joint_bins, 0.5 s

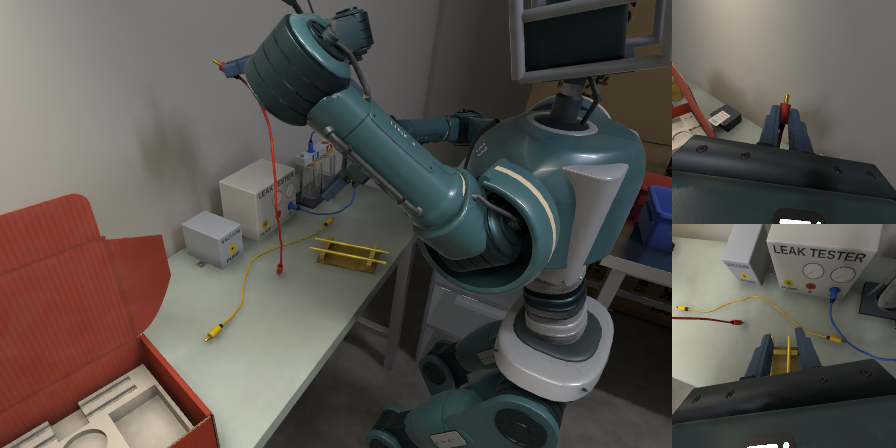R joints 71 31 -75 115 -132 74 49, 488 -11 168, 53 35 -77, 55 -83 0, 31. L joints 142 35 -112 112 -119 100 97, 512 231 496, 79 53 -31, 56 -83 0, 13. Torso joints 367. Base. Camera -79 718 671, 50 -67 -54, -79 -61 3

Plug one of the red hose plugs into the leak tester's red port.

128 128 128 128 128 128 128 73 138 106 141 133 143 138 137 1 128 128 128 128
